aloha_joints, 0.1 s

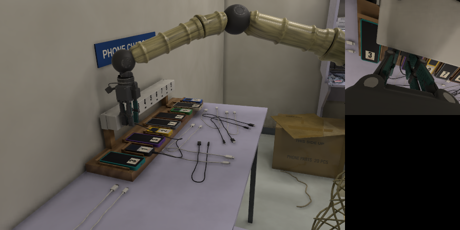R joints 112 15 38 51 -43 -73 46, 1004 -214 956, 0 0 -100, -47 -88 0, 27. Torso joints 596. Base. Camera 901 800 1356, -6 -93 -36, -100 8 -5
[1.947, 0.263, 0.666, 0.883, -0.746, -1.272, 0.804, 0.24, 0.596, 0.000, 0.000, 0.000]

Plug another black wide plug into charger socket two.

[1.969, 0.268, 0.662, 0.905, -0.743, -1.274, 0.812, 0.24, 0.596, 0.000, 0.000, 0.000]
